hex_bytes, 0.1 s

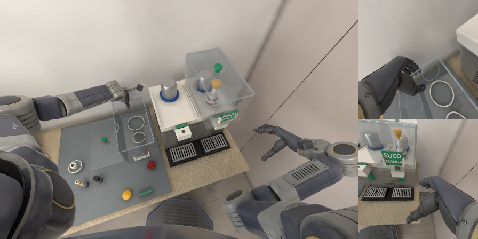R 322 565 249, -50 87 2, 3 0 100, 96, tips 15 -12 123, 21 106 124, 4 106 125, -13 107 122, -28 104 102. L -282 666 535, 0 100 -2, 31 -2 -95, 35, tips 15 -22 125, 21 -72 126, 4 -72 125, -13 -72 121, -27 -74 109. Base. Head 6 57. Camera 821, 0 84 54, 100 0 0

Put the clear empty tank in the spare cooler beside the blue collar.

80080080080080080000080080080080080080080080080080080080080080080080580E809751801804A60800800800800800800800800800800800800800800800800800800800800
